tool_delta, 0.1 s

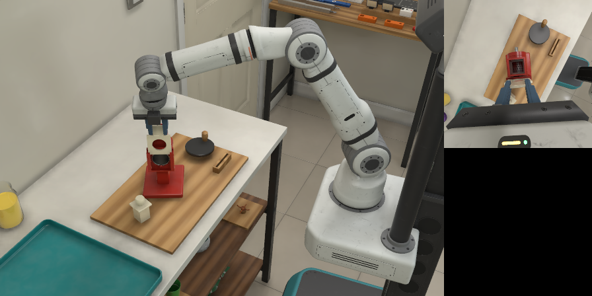R -174 868 1182, -1 96 29, 100 1 2, 29. Camera 1112, 0 62 79, 100 0 0

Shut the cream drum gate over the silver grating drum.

R499500504500500500471
